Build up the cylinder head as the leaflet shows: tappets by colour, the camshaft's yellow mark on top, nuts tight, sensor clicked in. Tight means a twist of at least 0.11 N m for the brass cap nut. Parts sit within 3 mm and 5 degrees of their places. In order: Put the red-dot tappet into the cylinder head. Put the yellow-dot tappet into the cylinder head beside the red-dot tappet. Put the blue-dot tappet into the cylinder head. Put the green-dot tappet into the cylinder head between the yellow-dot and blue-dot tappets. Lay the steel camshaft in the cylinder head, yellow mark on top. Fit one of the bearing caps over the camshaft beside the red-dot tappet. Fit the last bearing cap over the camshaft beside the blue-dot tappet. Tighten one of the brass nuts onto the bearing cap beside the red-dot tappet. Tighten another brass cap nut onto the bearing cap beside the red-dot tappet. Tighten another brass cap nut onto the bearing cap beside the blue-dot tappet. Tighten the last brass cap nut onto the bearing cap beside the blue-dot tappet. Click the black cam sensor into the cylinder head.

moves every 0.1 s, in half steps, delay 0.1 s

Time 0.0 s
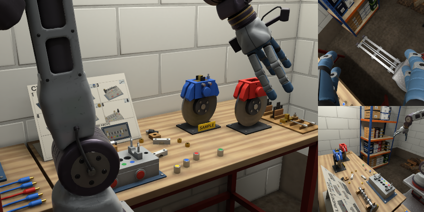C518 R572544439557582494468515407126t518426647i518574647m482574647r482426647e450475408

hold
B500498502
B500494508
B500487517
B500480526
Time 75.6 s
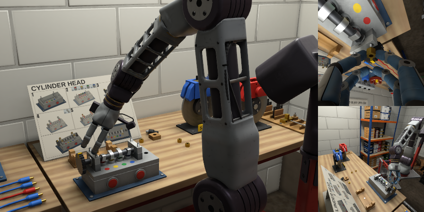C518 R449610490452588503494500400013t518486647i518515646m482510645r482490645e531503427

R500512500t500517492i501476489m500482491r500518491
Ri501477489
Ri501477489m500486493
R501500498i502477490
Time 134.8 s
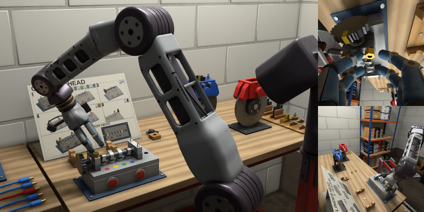C518 R449612503541587526448500585028t518478646i518522646m482522646r482479647e498515441

R493498505500376500500
R493500501502376501500
R491498500502384501500
R492500498502396501500
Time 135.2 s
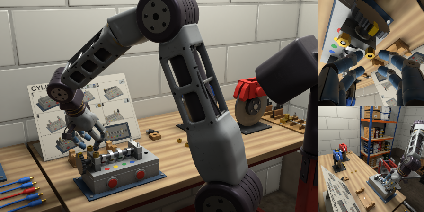C518 R447612505508587548401500516028t518478646i518522646m482522646r482479647e513507432

R492500498500408500500
R497498498499426502500
R496498500502440501500
R497500498502448501500
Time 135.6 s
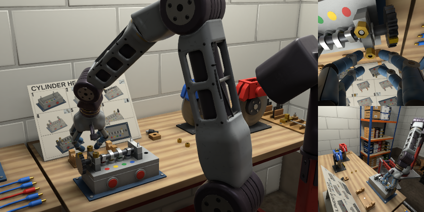C518 R445612505480588544409500458028t518478646i518522646m482522646r482479647e522505430

R497502498500450500500
R498500499500452500500
R498500499501452498500
R497500496501450498500
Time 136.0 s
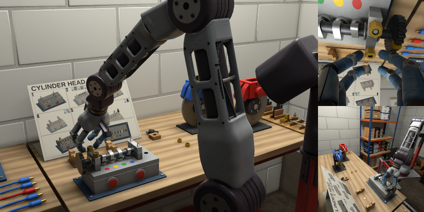C518 R444612504466588534429500429028t518478646i518522646m482522646r482479647e524504430

R497500496501452498500
R499498497502468501500
hold
hold
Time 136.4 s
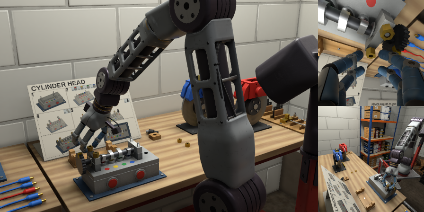C518 R443612503458587524451500413028t518478646i518522646m482522646r482479647e525504431

hold
R498500499500496500500t500503500i500498500m500497500r500503500
R498500499500494500500t500504500i500496500m500495500r500505500
Rt500504500r500505500
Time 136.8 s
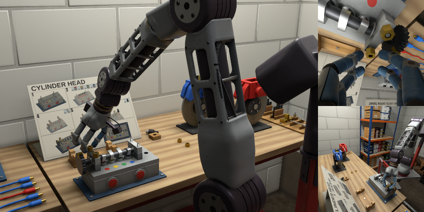C518 R443612502457587523453500412024t518481646i518521646m482520647r482481647e525504431

Rt500504500i500496500m500495500r500505500
Rt500504500i500496500m500495500r500505500
Rt500504500m500495500r500505500
Rt500499500i500496501m500495500r500505500
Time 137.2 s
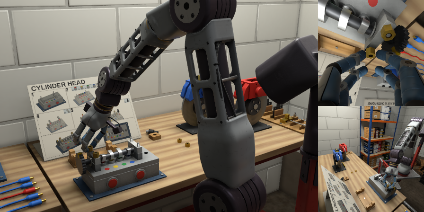C518 R443612502457587523453500412016t518485647i518516646m482514647r482487647e525504432

Rt500499500i500496501m500495500r500505500
R498502499i500501500m500495500r500505500
Rm500495500r500505500
Rm500495500r500505500
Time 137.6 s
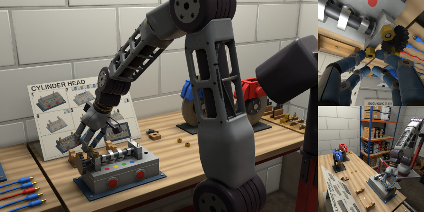C518 R442612502457587523453500412017t518483647i518516647m482508647r482492647e525505432

R500500500500502500500t500507498i500489497m500491496r500509496
R501500503500518500500t500520491i500470486m500474484r500526484
R501500503500536500500t500531482i500457472m500461469r500539469
R501500503500546500500t500533479i500455467m500459465r500541464
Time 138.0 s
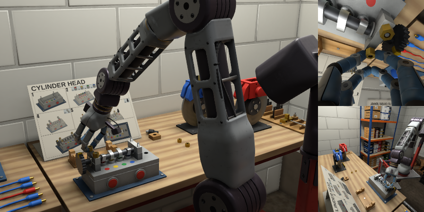C518 R443612503460587528443500418011t518486646i518513646m482505645r482495645e524504431

R502500501497548501500i500455467m500459466r500541465
R502498501497548501500
R502498501499548502500r500541466
R502498501500550500500
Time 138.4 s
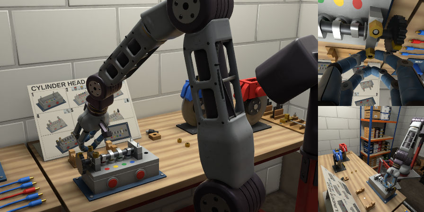C518 R444612504472587539419500441010t518486646i518512646m482505645r482496645e523505430

R503498502500552500500
R503500502498562499500
R503500502497574501500
R504500500498586499500
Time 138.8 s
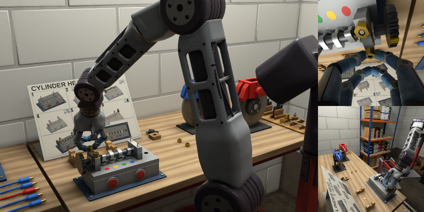C518 R445612505490587548402500479010t518486646i518512646m482505645r482496645e518506431

R507500499498602499500
R507500499498616499500
R506500497500626500500
R506500494500628500500
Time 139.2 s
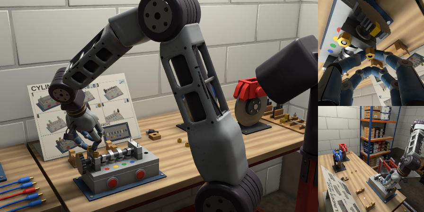C518 R448612505526587542415500552010t518486646i518512646m482505645r482496645e504511437

R505500491498628499500
R505502491497628501500
R502502492497628501500
R500500491497628501500
